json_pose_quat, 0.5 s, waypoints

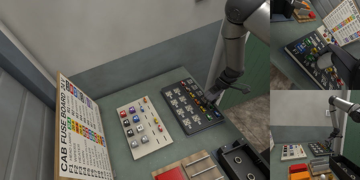R 200 -364 50, 2 3 -100, 100 6 2, 6, tips 14 24 105, 14 48 107, 5 38 53, -8 36 47. Base. Camera 563 -60 737, -7 -64 -77, -93 33 -19
{"arm": {"position": [0.200, -0.364, 0.050], "rotation": [0.002, -0.686, -0.727, -0.016], "gripper": 0.006, "thumb": [0.014, 0.024, 0.105], "index": [0.014, 0.048, 0.107], "middle": [0.005, 0.038, 0.053], "ring": [-0.008, 0.036, 0.047]}, "base": [0.000, 0.000, 0.000]}

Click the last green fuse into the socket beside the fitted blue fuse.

{"arm": {"position": [0.199, -0.363, 0.052], "gripper": 0.007, "thumb": [0.013, 0.026, 0.105], "index": [0.012, 0.054, 0.105], "middle": [0.006, 0.036, 0.060], "ring": [-0.008, 0.034, 0.054]}}
